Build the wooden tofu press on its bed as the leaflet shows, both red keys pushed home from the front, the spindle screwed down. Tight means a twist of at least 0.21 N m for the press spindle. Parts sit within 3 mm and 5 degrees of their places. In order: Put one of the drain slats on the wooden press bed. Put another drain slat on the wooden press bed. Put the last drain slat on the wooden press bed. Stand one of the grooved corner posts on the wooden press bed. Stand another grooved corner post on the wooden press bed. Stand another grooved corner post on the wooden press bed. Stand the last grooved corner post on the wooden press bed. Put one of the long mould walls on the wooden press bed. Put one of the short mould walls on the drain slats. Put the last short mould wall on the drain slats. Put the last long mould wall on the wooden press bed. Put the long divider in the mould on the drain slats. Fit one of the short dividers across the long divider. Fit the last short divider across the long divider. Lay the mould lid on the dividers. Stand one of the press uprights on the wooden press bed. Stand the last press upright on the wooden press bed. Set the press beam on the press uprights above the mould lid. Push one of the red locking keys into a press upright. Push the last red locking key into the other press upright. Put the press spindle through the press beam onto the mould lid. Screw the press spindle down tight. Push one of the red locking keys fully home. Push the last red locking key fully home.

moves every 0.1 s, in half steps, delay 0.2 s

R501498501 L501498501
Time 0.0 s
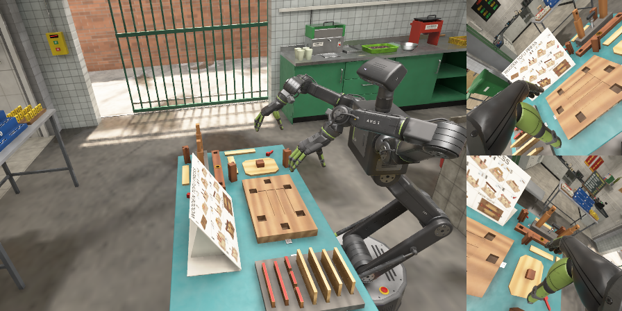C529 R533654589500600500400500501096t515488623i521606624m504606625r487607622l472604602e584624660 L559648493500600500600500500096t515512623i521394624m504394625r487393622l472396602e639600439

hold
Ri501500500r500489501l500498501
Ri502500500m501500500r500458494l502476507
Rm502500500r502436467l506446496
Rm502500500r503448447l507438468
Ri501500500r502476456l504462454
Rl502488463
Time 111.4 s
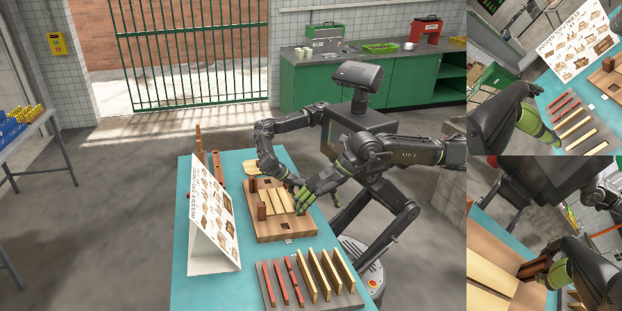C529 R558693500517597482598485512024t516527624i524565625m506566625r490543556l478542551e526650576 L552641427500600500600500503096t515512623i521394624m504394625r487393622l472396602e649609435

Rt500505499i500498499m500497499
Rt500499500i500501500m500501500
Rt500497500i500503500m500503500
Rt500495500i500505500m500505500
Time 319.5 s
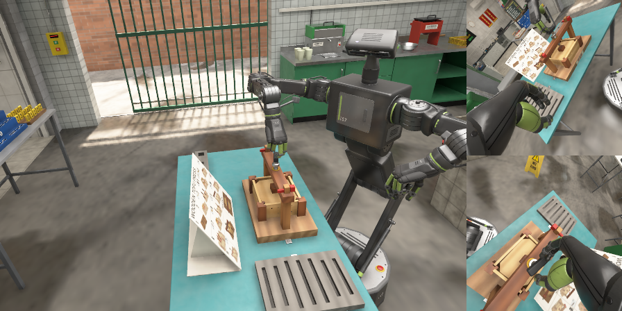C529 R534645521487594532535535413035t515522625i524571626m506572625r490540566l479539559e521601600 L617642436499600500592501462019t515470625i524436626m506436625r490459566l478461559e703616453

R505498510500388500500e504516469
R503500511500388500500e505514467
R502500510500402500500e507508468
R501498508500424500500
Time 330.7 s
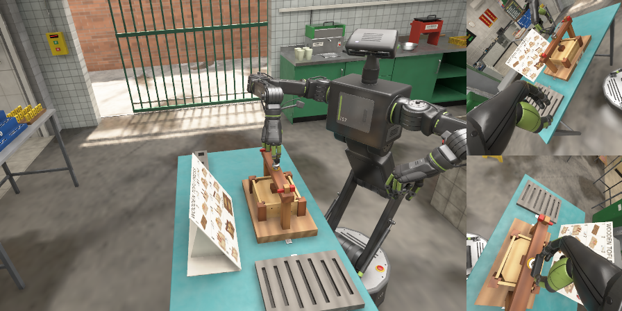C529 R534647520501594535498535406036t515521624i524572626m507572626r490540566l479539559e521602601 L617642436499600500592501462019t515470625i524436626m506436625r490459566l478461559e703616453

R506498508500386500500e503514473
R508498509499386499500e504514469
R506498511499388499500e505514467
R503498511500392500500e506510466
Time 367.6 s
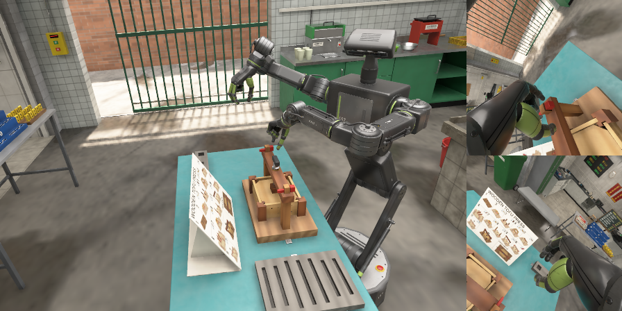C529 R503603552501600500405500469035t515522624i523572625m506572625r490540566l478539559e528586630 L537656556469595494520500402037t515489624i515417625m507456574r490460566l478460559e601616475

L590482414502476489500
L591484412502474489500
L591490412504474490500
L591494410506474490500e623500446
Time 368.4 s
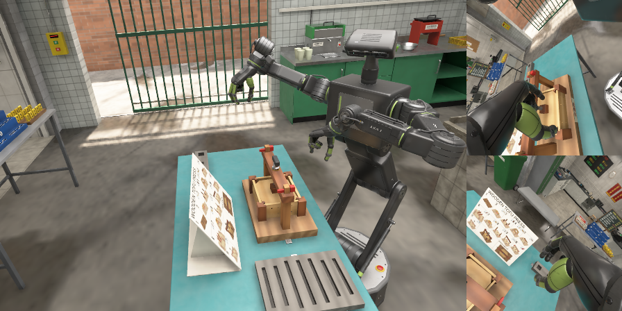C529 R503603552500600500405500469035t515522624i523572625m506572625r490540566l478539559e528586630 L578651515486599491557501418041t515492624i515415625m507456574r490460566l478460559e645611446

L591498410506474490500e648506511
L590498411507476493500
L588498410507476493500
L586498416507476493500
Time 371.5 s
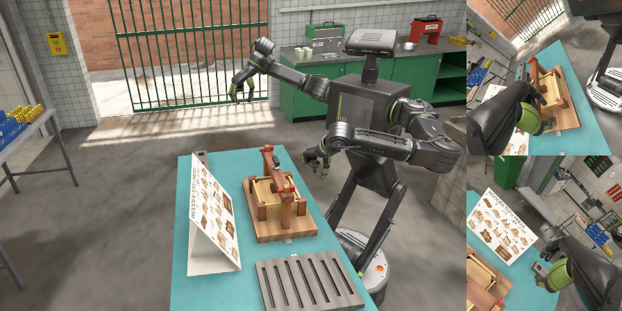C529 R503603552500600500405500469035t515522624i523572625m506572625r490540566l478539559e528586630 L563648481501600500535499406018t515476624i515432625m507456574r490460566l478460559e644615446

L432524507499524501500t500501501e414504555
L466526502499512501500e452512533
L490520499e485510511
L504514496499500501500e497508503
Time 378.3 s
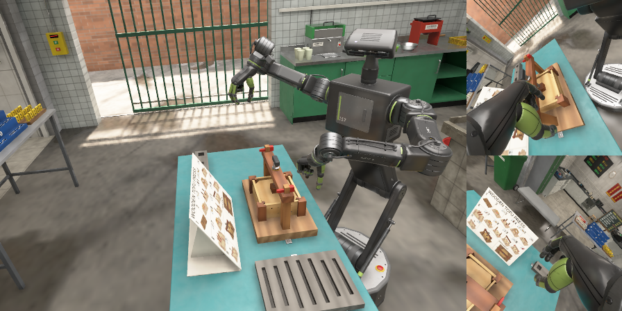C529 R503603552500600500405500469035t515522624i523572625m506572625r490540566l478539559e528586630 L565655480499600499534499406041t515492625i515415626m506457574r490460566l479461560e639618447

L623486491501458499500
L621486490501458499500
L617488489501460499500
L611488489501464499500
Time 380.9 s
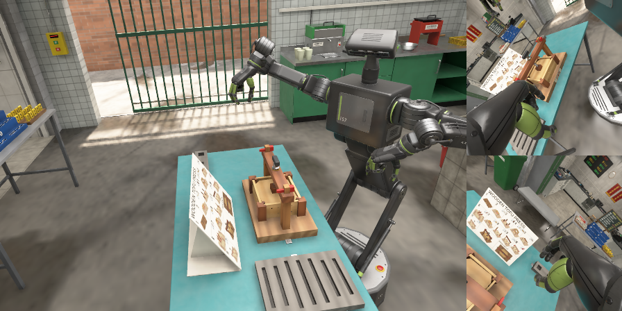C529 R503603552500600500405500469035t515522624i523572625m506572625r490540566l478539559e528586630 L618650475500600500584500446041t515492625i515415626m506457574r490460566l479461560e710616458

done
